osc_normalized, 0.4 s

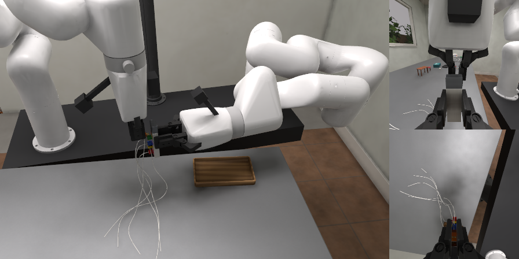R 357 -77 975, 4 2 -100, -100 -9 -4, 8. L 358 -20 943, 9 -100 0, -100 -9 0, 24. Camera 931 -78 1420, -76 17 -62, 22 98 0

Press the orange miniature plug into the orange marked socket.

[0.000, 0.000, 0.000, 0.000, 0.000, 0.000, 1.00, 0.000, 0.000, 0.000, 0.000, 0.000, 0.000, 0.99]
